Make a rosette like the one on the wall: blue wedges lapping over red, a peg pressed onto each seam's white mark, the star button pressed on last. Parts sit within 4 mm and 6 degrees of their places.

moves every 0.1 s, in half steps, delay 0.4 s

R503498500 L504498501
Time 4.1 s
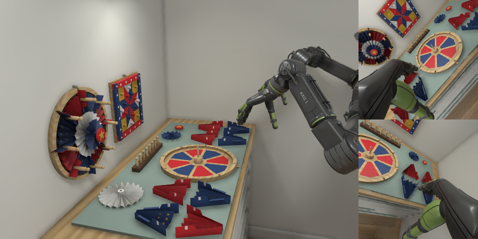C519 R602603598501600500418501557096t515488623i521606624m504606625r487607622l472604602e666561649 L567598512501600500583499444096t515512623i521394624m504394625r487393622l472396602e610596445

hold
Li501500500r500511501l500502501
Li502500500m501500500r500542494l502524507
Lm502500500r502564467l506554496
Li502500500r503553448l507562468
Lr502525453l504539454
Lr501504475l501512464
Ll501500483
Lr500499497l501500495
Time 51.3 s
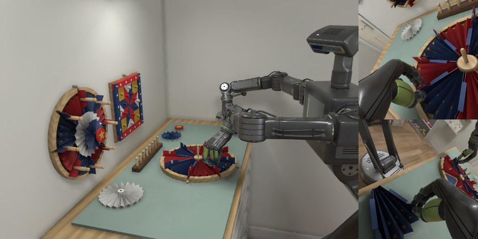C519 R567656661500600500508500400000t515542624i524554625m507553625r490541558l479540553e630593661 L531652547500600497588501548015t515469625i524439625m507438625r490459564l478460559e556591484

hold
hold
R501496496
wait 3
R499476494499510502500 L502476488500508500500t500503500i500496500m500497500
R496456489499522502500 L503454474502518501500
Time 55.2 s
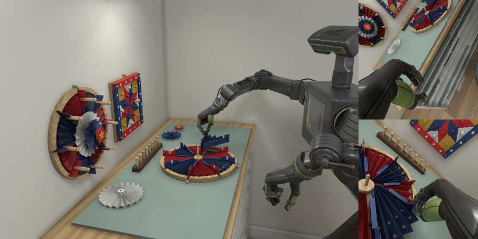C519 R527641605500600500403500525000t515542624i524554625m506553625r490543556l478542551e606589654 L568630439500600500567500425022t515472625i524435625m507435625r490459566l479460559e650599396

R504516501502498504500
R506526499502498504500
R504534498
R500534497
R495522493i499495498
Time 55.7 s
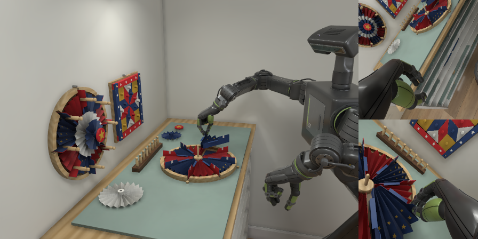C519 R527642605500600501403499525000t515542624i524554625m506553625r490543556l478542551e606589654 L568630439500600500567500425022t515472625i524435625m507435625r490459566l479460559e650599396

R493512489
R493510489
R495510493
R495508496
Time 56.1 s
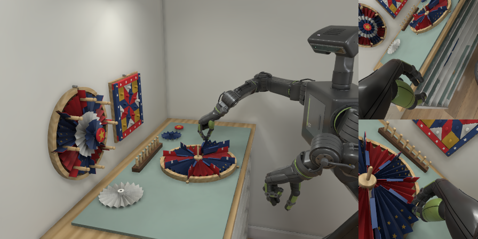C519 R528649604498600502403498524000t515542624i524554625m506553625r490543556l478542551e606592654 L568630439500600500567500425022t515472625i524435625m507435625r490459566l479460559e650599396

R497504498t500507498i499498499m500496498
Rt500501500i500501500m500501501
R500504500t500498500i500502500m500503501
Rt500497500i500504500m500505501
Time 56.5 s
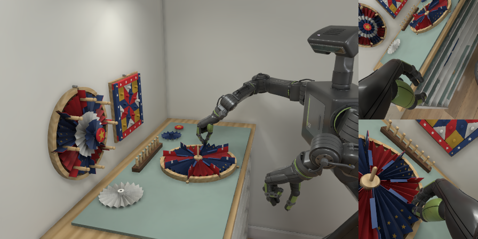C519 R526652602498600502403498524000t515542624i524554625m506553625r490543556l478542551e603593653 L568630439500600500567500425022t515472625i524435625m507435625r490459566l479460559e650599396

Rt500492499i500508500m500511501r500499502l500499501
Rt500491499i500505501m500512501r500496503l501498505
Rt500493499i500504500m500507500r500499505l500499504
Rt500498500i500501501m500501500r500499504l501498504
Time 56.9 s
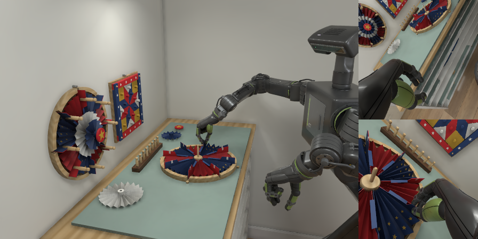C519 R525652602498600502403497524000t515540625i524555625m506552624r490543556l478542551e602594652 L568630439500600500567500425022t515472625i524435625m507435625r490459566l479460559e650599396

Rr500501505l501499504
Rr500499505l501499504
Rl500501503
Rr500500502l500500502
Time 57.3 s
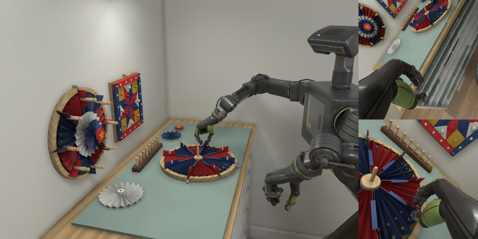C519 R525653602498600502403498524016t515531624i524561625m506563625r490540559l478540554e602594652 L568630439500600500567500425022t515472625i524435625m507435625r490459566l479460559e650599396

Rr500500501
Rr500500501
hold
R503484500500496500500t500496500i500504500m500503500
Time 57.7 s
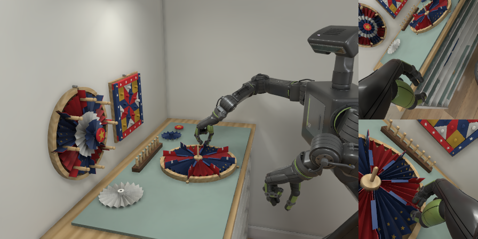C519 R525653602498600502403498524015t515532624i524562626m506562625r490540565l479539559e602594652 L568630439500600500567500425022t515472625i524435625m507435625r490459566l479460559e650599396

R507460498500490500500
R524444489500474500500t500497500m500503500
R551442471501454498500
R569442458500440497500e551478523
R579442453500434497500e551478520
R569452458500440497500
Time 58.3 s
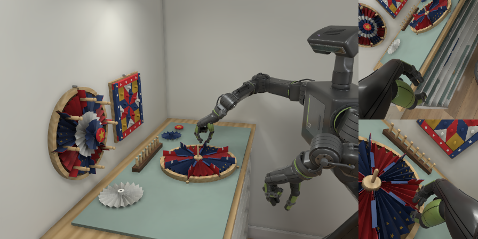C519 R526649601498600502402497520020t515529624i524564626m506564625r490540566l479539560e603592653 L568630439500600500567500425022t515472625i524435625m507435625r490459566l479460559e650599396

R549466470500452497500
R527478483500468497500
hold
R502498501498496499500
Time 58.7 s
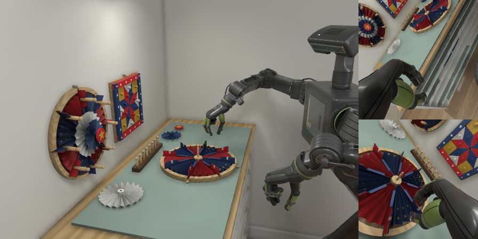C519 R539636593498600501402499479022t515528624i524566626m506565625r490540566l479539560e613588657 L568630439500600500567500425022t515472625i524435625m507435625r490459566l479460559e650599396

hold
hold
B500500497
B500499489
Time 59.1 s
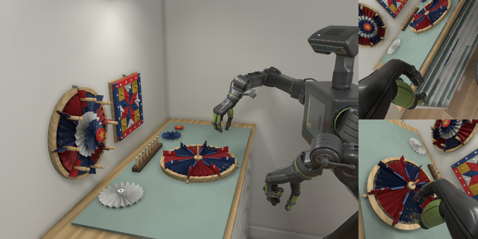C519 R546631588499600501410500455022t515528624i524566626m506565625r490540566l479539560e617587658 L568630439500600500567500425022t515472625i524435625m507435625r490459566l479460559e650599396

B500498478
B500497467
B500496456
B500495447
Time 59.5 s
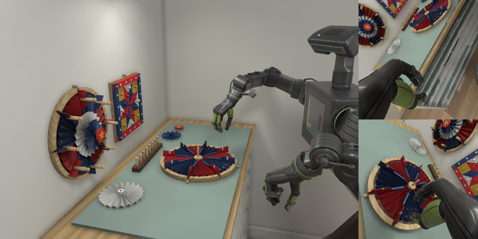C519 R546631589500600500411500455022t515528624i524566626m506565625r490540566l479539560e618587658 L567630440500600500566500425022t515472625i524435625m507435625r490459566l479460559e650599396

B500495438
B501494432
B501494428
B500494425
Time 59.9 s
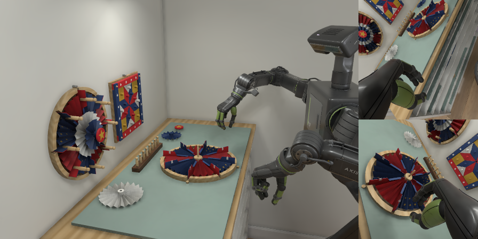C519 R553631599500600500407500464022t515528624i524566626m506565625r490540566l479539560e630587662 L559630449500600500559500419022t515472625i524435625m507435625r490459566l479460559e637599397

B500493423
B500493424
B500493426
B500494431
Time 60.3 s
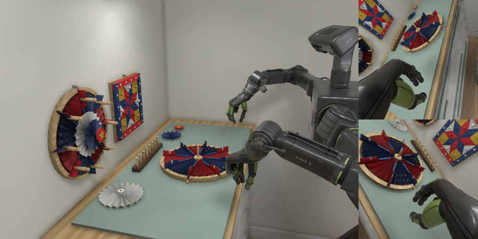C519 R569631620500600500401500484022t515528624i524566626m506565625r490540566l479539560e658587665 L545630471500600500541500409022t515472625i524435625m507435625r490459566l479460559e611599405

B500495436
B500495444
B500496453
B500497463
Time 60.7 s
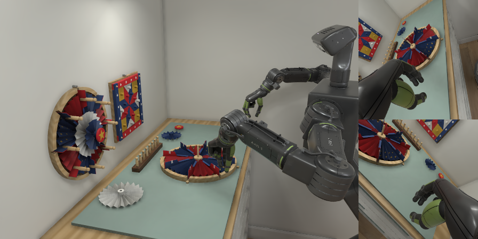C519 R593631639500600500400500507022t515528624i524566626m506565625r490540566l479539560e690587662 L535630499500600500519500402022t515472625i524435625m507435625r490459566l479460559e584599420

B500498473
B500498484
hold
hold
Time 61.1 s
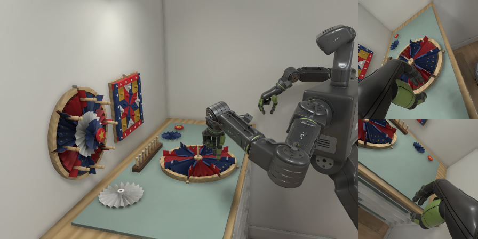C519 R614631649500600500403500525022t515528624i524566626m506565625r490540566l479539560e714587654 L532630522500600500501500400022t515472625i524435625m507435625r490459566l479460559e566599435

hold
hold
R500498500
hold
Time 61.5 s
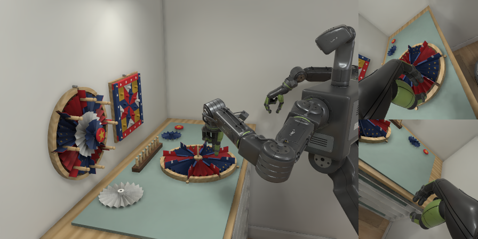C519 R621631651500600500405500530022t515528624i524566626m506565625r490540566l479539560e721587651 L532630529500600500496500400022t515472625i524435625m507435625r490459566l479460559e561599440

hold
L488500511500486500500
L471504523500472500500
L449510541500464500500
L430514556500460500500
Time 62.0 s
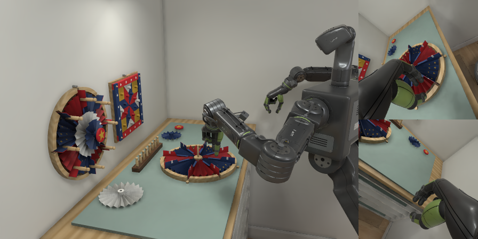C519 R621631651500600500405500530022t515528624i524566626m506565625r490540566l479539560e720587651 L532630529500600500496500400022t515472625i524435625m507435625r490459566l479460559e561599440

L418514565500460500500
L412514568502460501500
L411516570500462503500
L413516571499462502500
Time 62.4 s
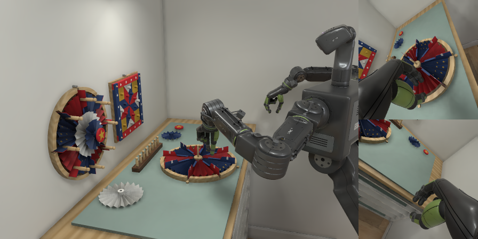C519 R621631651500600500405500530022t515528624i524566626m506565625r490540566l479539560e720587651 L526632534500600500514500401022t515472625i524435625m507435625r490459566l479460559e557596443

L413514571500462503500
L412512568500464503500e451478584
L412514568502464501500
L411512570502462501500
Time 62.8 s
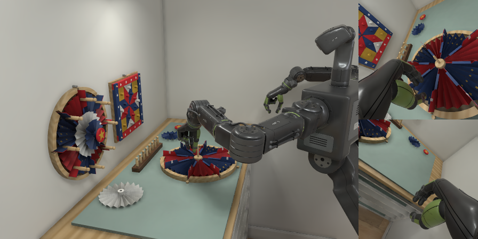C519 R620631651500600500405500530022t515528624i524566626m506565625r490540566l479539560e720587651 L507635548501600500542500409022t515472625i524435625m507435625r490459566l479460559e543591456

L412516568499462502500
L414512567500462503500
L414514567500458503500e481500617
L419512563500456503500e490498625
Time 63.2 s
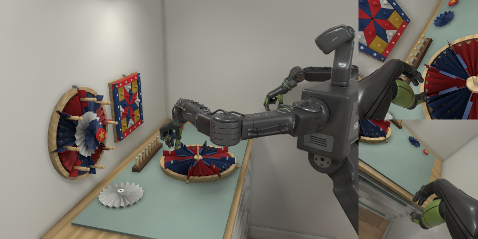C519 R620631651500600500405500530022t515528624i524566626m506565625r490540566l479539560e720587651 L488639564501600500566500425022t515472625i524435625m507435625r490459566l479460559e531587475

L439508548500460503500
L459504532500466503500
L480502512500478503500
L496498502
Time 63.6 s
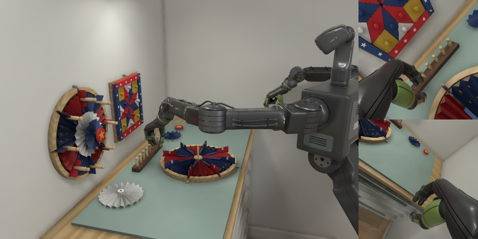C519 R620631651500600500405500530022t515528624i524566626m506565625r490540566l479539560e720587651 L468643579501600500585499447022t515472625i524435625m507435625r490459566l479460559e525586499

hold
hold
hold
hold
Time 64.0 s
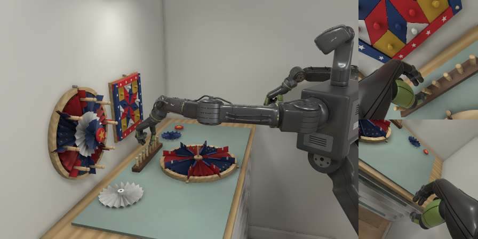C519 R621631651500600500405500530022t515528624i524566626m506565625r490540566l479539560e721587651 L458645588500600500595500469022t515472625i524435625m507435625r490459566l479460559e525587517

L503498500
L503498500
hold
hold
L501514496500498500500
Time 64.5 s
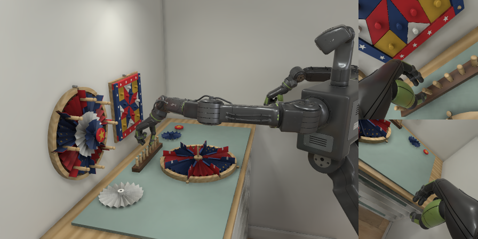C519 R621631651500600500405500530022t515528624i524566626m506565625r490540566l479539560e721587651 L458645588500600500595500470022t515472625i524435625m507435625r490459566l479460559e525587517

L502532491
L501536493498498499500
L501532496
L503526500
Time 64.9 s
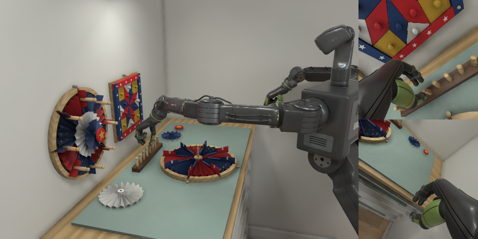C519 R621631651500600500405500530022t515528624i524566626m506565625r490540566l479539560e720587651 L458645588500600500595500470022t515472625i524435625m507435625r490459566l479460559e525587517

L502520497t500494500i500504500m500505500
L501512498
L501506498t500494500i500504500m500505500
L501502498t500495500i500505500m500505500
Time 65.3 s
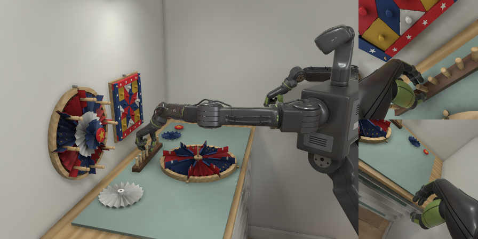C519 R620631651500600500405500530022t515528624i524566626m506565625r490540566l479539560e720587651 L458653587500600499596499471022t515472625i524435625m507435625r490459566l479460559e525591518

Lt500495500m500505500
Lt500495500i500505500m500505500
Lt500500499i500505500m499500500
Lt500497499i500501500m499502499
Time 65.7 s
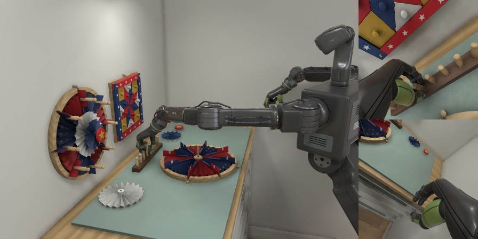C519 R621631651500600500405500530022t515528624i524566626m506565625r490540566l479539560e721587651 L458656587500600499596499471011t515466625i524439625m507440625r490459566l479460559e525592518

Lt501491497i499502499m499504498r500500499
Lt502486496i499503498m500507497r500500497l500500497
Lt501488496i499504498
L501492498i499505498r500500497
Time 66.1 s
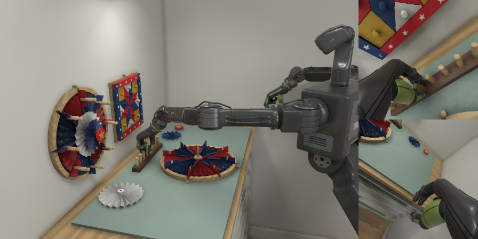C519 R621631651500600500405500530022t515528624i524566626m506565625r490540566l479539560e721587651 L458656587500600499596500471007t515465625i524443626m506442626r490459566l479460559e525593518

L501472498t500490497r500500497l501500498
L504446498l501499498
L513420500r500500497l501499498e500460490
L526406506r500500497l500500498e502454484
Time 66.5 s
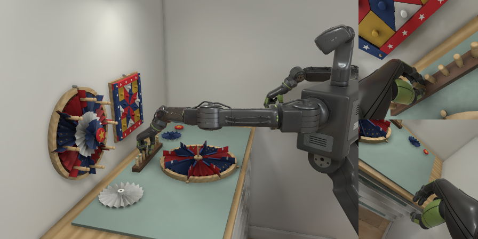C519 R621631651500600500405500530022t515528624i524566626m506565625r490540566l479539560e720587651 L458656587500600499596499471004t515462624i524442625m506443625r490460563l479460557e525593518

L557414515e502456481
L585436522i498506498r499499497l500500498e502462481
L604466527500500500500t500488496i498507498l500499498e502474484
L612488530t500486496m499507497e503482490
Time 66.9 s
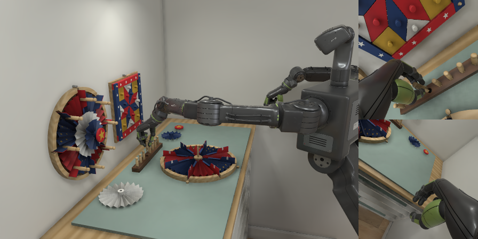C519 R620631651500600500405500530022t515528624i524566626m506565625r490540566l479539560e721587651 L459643587500600500596500471004t515462624i524442625m506443625r491459560l479460554e525587516

L614504530t500486495i499508497r500499499l500499499
L614512530r500498499l500499499
L613518531
L613522531500502497500m500508496
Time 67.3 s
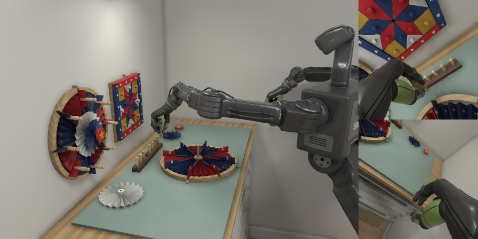C519 R621631651500600500405500530022t515528624i524566626m506565625r490540566l479539560e721587651 L479632592499600500596501471004t515462624i524442625m506443625r490459557l479459552e526579511

L610522529e506494541
L604522527501500498500t501488496i498506498m500507497
L588520521t500490496i498505498
L564514515t500491497i498504499m500506498
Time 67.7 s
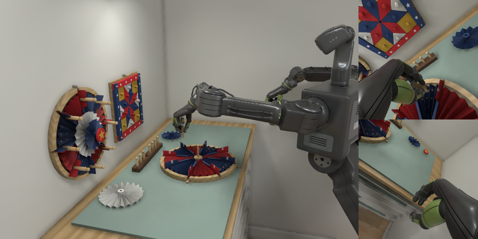C519 R621631651500600500405500530022t515528624i524566626m506565625r490540566l479539560e720587651 L503635599499600500596501471003t515461624i524443625m505443626r490457556l478458551e526578514

L535508507
hold
Li499505498
hold
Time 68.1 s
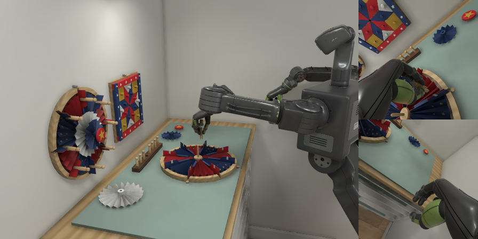C519 R621631651500600500405500530022t515528624i524566626m506565625r490540566l479539560e720587651 L524640604500600500596500471003t515462624i524443625m506444625r490457556l478458551e527578523

hold
hold
L500498497
L498498496
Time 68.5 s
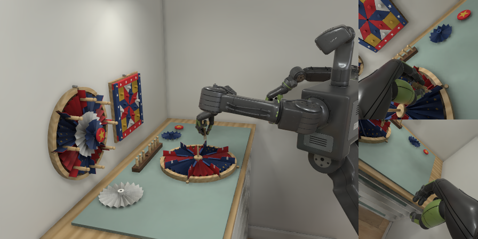C519 R621631651500600500405500530022t515528624i524566626m506565625r490540566l479539560e720587651 L527641605500600500596500471003t515462624i524443625m506444626r490457556l478458551e528579525

hold
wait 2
L501502496499510502500
L501506496499520504500
L501508496498524506500
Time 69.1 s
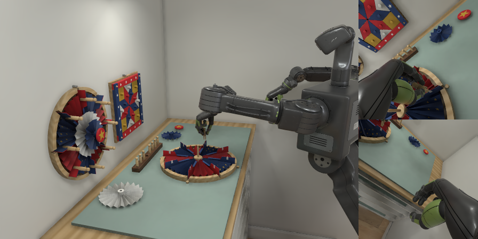C519 R621631651500600500405500530022t515528624i524566626m506565625r490540566l479539560e720587651 L527641605500600500596500471003t515462624i524443625m506444626r490457556l478458551e528579525

L501510496498522506500
L501516496498512503500
L501522496500504500500t499491497e500504503
L501522498e501506506
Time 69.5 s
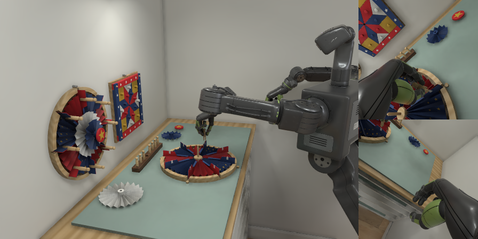C519 R621631651500600500405500530022t515528624i524566626m506565625r490540566l479539560e720587651 L527642605498600499592502462003t515462624i524443625m506444626r490457556l478458551e527579523

L501518498
L501520496500500500500
L501522496t499489496i499506498m500506497
L500514497t499487496m500507497
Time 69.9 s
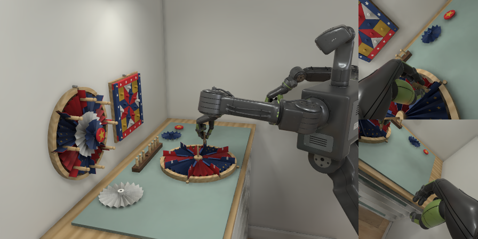C519 R621631651500600500405500530022t515528624i524566626m506565625r490540566l479539560e720587651 L527646604496600499589503454003t515462624i524443625m506444626r490457556l478458551e527580522

Lm500507497
Li498506498
Lt500486495
Lt500490497i499505499m500505498
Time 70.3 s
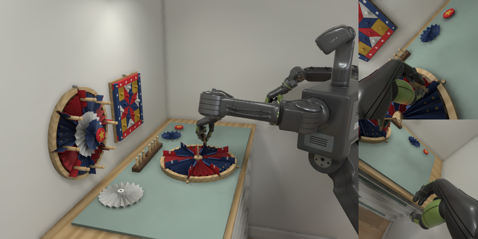C519 R621631651500600500405500530022t515528624i524566626m506565625r490540566l479539560e720587651 L527648604495600499589504454003t514462624i524444625m506444625r490457556l478458551e527582522

L501504496t500496499i500502499m500502499
L500498497500500500500t500501500i500499500m500499500
L500498497t500503500i500497500m500497500
Lt500505500i500495500m500495500
L502492497t501511499i500489500m500489500r500502504l501502502
L502482497t501509500m501491500r500501504l500501503
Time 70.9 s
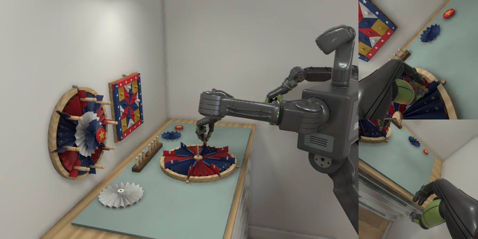C519 R621631651500600500405500530022t515528624i524566626m506565625r490540566l479539560e720587651 L527648604496600499589503454003t514462625i524444625m505444625r490457556l478458551e527582522

L502466497t501505500i500496500m501495500r500502507l501502506
L501454498l500501504
L498456499r500500504
L492464501r500500502l500500502
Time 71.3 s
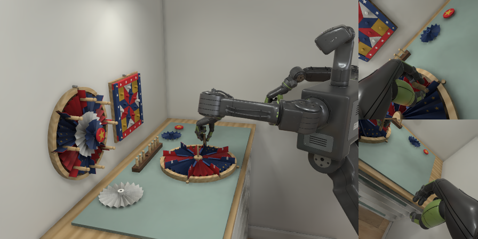C519 R621631651500600500405500530022t515528624i524566626m506565625r490540566l479539560e720587651 L527648604495600499589504454014t514468625i524438625m505439625r490458557l478458551e527582522

L474478507501500496500r500500502e501488496
L460492512502500491500
L471502508r500500502l500500501
L493508499
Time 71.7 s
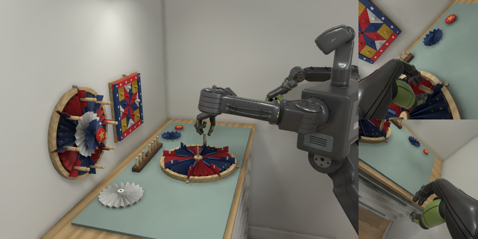C519 R621631651500600500405500530022t515528624i524566626m506565625r490540566l479539560e720587651 L527640604495600499589504454024t515473625i524434625m506433625r490459563l478460557e527578521

L502508497501500498500l500500501
L505510497
L502512497500500500500
L501518496
